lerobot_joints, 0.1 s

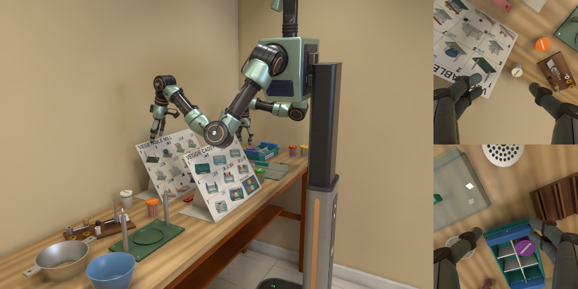R joints 1 27 101 27 -100 30, 426 -369 1006, 1 -1 -100, 91 -42 2, 72, tips 0 -45 145, 12 44 147, -12 44 147. L joints 21 22 111 25 -112 -59, 537 330 1185, 31 -2 -95, -35 93 -13, 71, tips 0 45 145, 12 -44 147, -12 -44 147. Torso joints 942. Base. Camera -377 1468 1520, 46 -85 -26, -88 -47 -3
{"right_j1.pos": 1.2, "right_j2.pos": 27.2, "right_j3.pos": 100.5, "right_j4.pos": 27.1, "right_j5.pos": -99.8, "right_j6.pos": 29.8, "right_grip.pos": 57, "right_thumb_x.pos": 0.0, "right_thumb_y.pos": -45.1, "right_thumb_z.pos": 145.2, "right_index_x.pos": 11.5, "right_index_y.pos": 43.6, "right_index_z.pos": 146.6, "right_middle_x.pos": -11.5, "right_middle_y.pos": 43.7, "right_middle_z.pos": 146.7, "left_j1.pos": 21.5, "left_j2.pos": 22.5, "left_j3.pos": 110.6, "left_j4.pos": 25.4, "left_j5.pos": -112.3, "left_j6.pos": -59.4, "left_grip.pos": 56, "left_thumb_x.pos": 0.0, "left_thumb_y.pos": 44.5, "left_thumb_z.pos": 145.2, "left_index_x.pos": 11.5, "left_index_y.pos": -43.7, "left_index_z.pos": 146.8, "left_middle_x.pos": -11.5, "left_middle_y.pos": -43.9, "left_middle_z.pos": 146.8, "t1.pos": 942.2, "forward.pos": 0.0, "left.pos": 0.0, "turn_left.pos": 0.0}

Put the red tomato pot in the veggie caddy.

{"right_j1.pos": 1.0, "right_j2.pos": 27.5, "right_j3.pos": 100.6, "right_j4.pos": 27.5, "right_j5.pos": -99.6, "right_j6.pos": 29.9, "right_grip.pos": 57, "right_thumb_x.pos": 0.0, "right_thumb_y.pos": -45.7, "right_thumb_z.pos": 145.1, "right_index_x.pos": 11.5, "right_index_y.pos": 44.1, "right_index_z.pos": 146.5, "right_middle_x.pos": -11.5, "right_middle_y.pos": 44.0, "right_middle_z.pos": 146.7, "left_j1.pos": 21.5, "left_j2.pos": 22.2, "left_j3.pos": 110.9, "left_j4.pos": 25.2, "left_j5.pos": -112.5, "left_j6.pos": -59.4, "left_grip.pos": 57, "left_thumb_x.pos": 0.0, "left_thumb_y.pos": 44.8, "left_thumb_z.pos": 145.2, "left_index_x.pos": 11.5, "left_index_y.pos": -44.1, "left_index_z.pos": 146.8, "left_middle_x.pos": -11.5, "left_middle_y.pos": -44.2, "left_middle_z.pos": 146.9, "t1.pos": 942.2, "forward.pos": 0.6, "left.pos": -21.5, "turn_left.pos": -5.3}
